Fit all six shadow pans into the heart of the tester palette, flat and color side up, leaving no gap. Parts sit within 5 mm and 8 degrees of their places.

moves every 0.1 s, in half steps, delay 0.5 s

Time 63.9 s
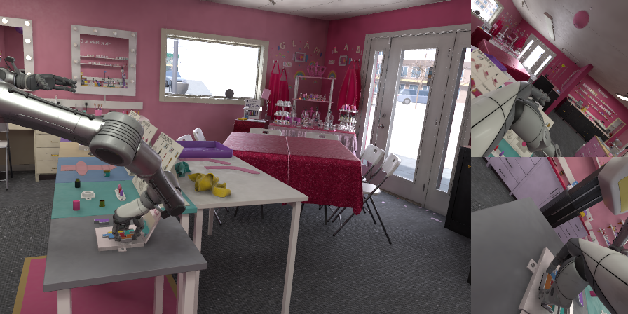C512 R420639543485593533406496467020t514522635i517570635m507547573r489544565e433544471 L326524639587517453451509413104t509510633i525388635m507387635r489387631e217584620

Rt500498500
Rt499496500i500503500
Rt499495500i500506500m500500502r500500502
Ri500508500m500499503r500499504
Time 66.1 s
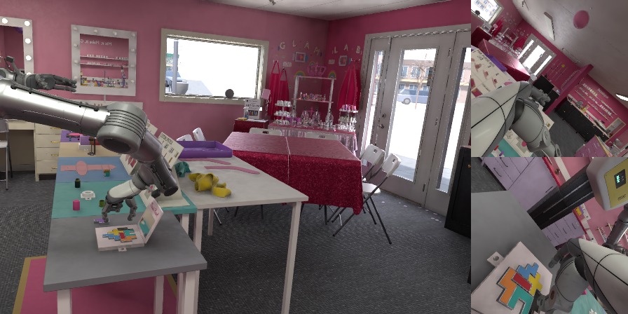C512 R406628561485594531406496467038t512512634i517588636m507547580r489543571e434539484 L326524639587517453451509413104t509510633i525388635m507387635r489387631e217584620

R485528516
R497516503
hold
hold
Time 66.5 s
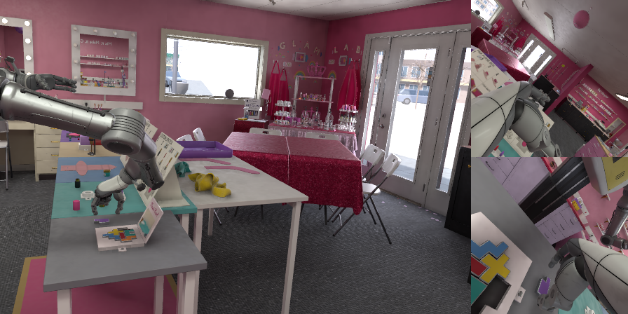C512 R391633580485594530406496467037t512514634i517588636m507547580r489543571e428546502 L326524639587517453451509413104t509510633i525388635m507387635r489387631e217584620

hold
R499514496t500499500i500499500
R499528496t501502500i500495500
R500528497
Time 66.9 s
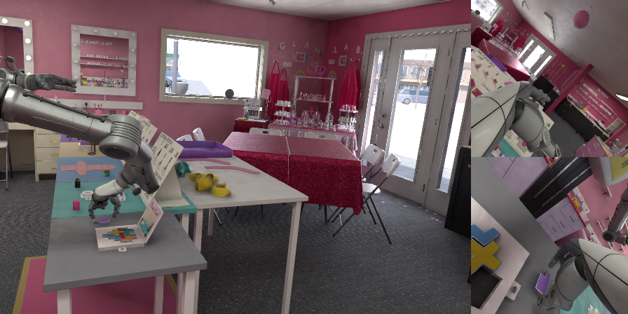C512 R389637583486594530405496468037t512514634i517588636m507547580r489543571e426549505 L326524639587517453451509413104t509510633i525388635m507387635r489387631e217584620

R501518499i500495500
R500508497t501502500i500494500
Rt501502500i500494500
Rt501503500i500494500
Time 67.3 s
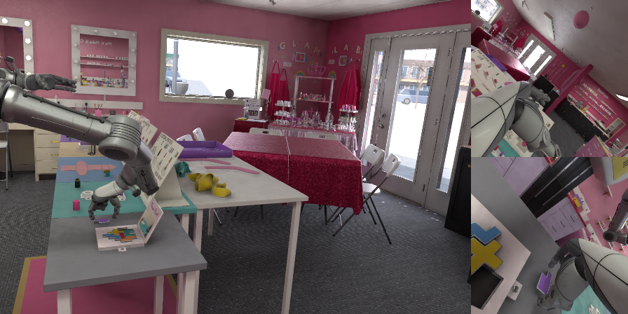C512 R388640583486594531405496468037t512513634i517586636m507547580r489543571e425551505 L326524639587517453451509413104t509510633i525388635m507387635r489387631e217584620

Rt501504500i500494500
Rt501505500i500494500
Rt501505500i500493500
Rt501506500i500493500
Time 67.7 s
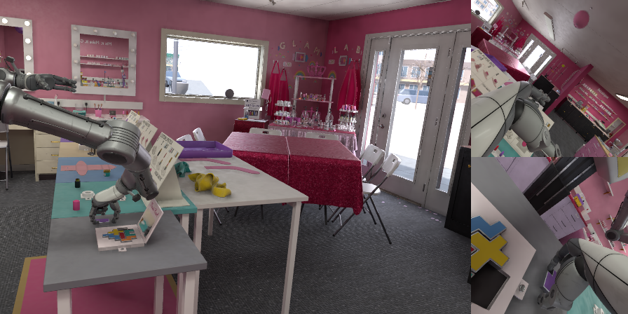C512 R389643583486594531405497468031t513515634i517579636m507547580r489543571e424553506 L326524639587517453451509413104t509510633i525388635m507387635r489387631e217584620

Rt501506500i500493499
Rt501506500i501492499
Rt500504500i500495499
Rt500508499i501491498m500500498r500500498
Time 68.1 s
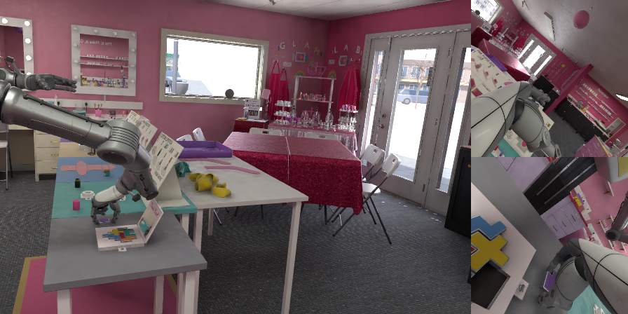C512 R389643583487594531405497468025t513518634i517572636m507547580r489543571e424553506 L326524639587517453451509413104t509510633i525388635m507387635r489387631e217584620

Ri501491497m500500496r500500497
R500500497t501510498i502489497r500500497
R500488497t501510498m500500497r500500497
R501474496499504501500t501510499i501491498m500500497r500500497
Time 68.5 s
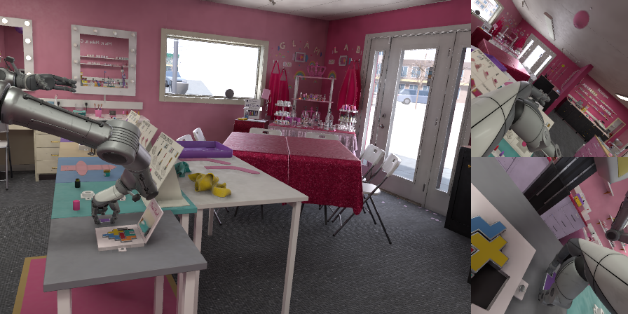C512 R389643583487594531405497468021t514520635i516567636m507547579r489543570e424553506 L326524639587517453451509413104t509510633i525388635m507387635r489387631e217584620

R506464494500524500500t501508499i501493498m500500497r500500497
R510462490501548501500t501507499i501494498m500500497r500501498
R511466486501568501500t501507499m500500499
R514472486501578501500
R514480489503580500500t501509499i501492498
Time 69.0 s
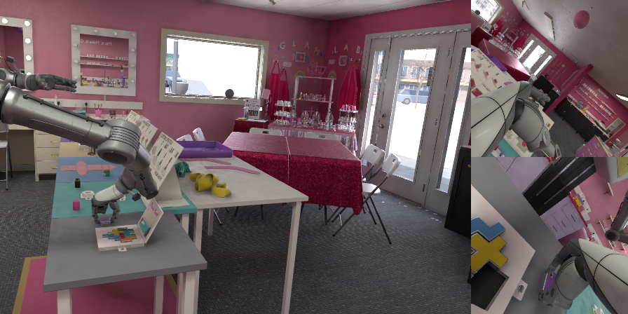C512 R389640583487594531404496471020t514520634i517567636m507547574r489543566e425551505 L326524639587517453451509413104t509510633i525388635m507387635r489387631e217584620

R514484489503582500500t501509499
R513486490501582501500t501510499i501491498m500500499r500501499
R511488494501580501500t501510499i501490498m500501498
R511490494501580501500t501510499r500501498e494394581
